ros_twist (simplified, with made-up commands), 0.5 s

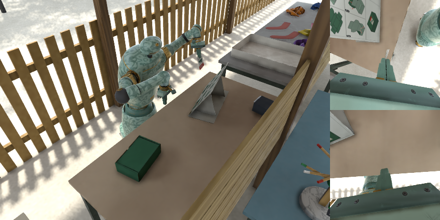R 447 -235 147, 0 0 -100, 0 -100 0, 0. L 424 342 224, 29 -21 -93, -95 8 -32, 0. Base. Camera 1153 -1317 1178, -42 64 -65, 85 53 -3

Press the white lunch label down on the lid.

right_twist: {linear: {x: 0.000, y: 0.000, z: 0.000}, angular: {x: 0.00, y: 0.00, z: 0.00}}
right_gripper: {position: 0.000}
left_twist: {linear: {x: 0.000, y: 0.000, z: 0.000}, angular: {x: 0.00, y: 0.00, z: 0.00}}
left_gripper: {position: 0.000}
cmd_vel: {linear: {x: -0.011, y: -0.217}, angular: {z: -0.004}}
